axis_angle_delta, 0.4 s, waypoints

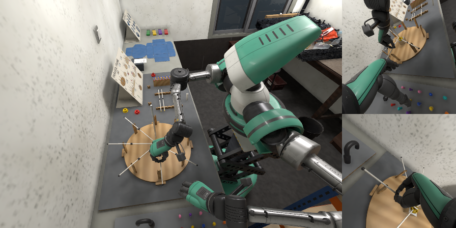R 508 156 136, -2 0 -100, 100 -3 -2, 0, tips 15 37 124, 16 56 125, 7 45 62, -10 43 56, -22 41 51. L 379 350 176, 0 1 -100, -57 82 1, 96, tips 15 12 123, 21 -106 124, 4 -106 125, -12 -107 122, -28 -104 102. Base. Camera 494 516 826, -8 -68 -73, -99 14 -2

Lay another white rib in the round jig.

right position: 1.1 0.3 -0.9; rotation: 0.00 -0.84 -0.55 1.0; thumb: 0.1 0.9 -0.3; index: 0.1 -0.8 -0.3; middle: 0.0 0.0 0.0; ring: 0.0 0.0 0.0; little: 0.0 0.0 0.0
left position: 0.0 -0.1 0.1
base: 0.0 0.0 0.0
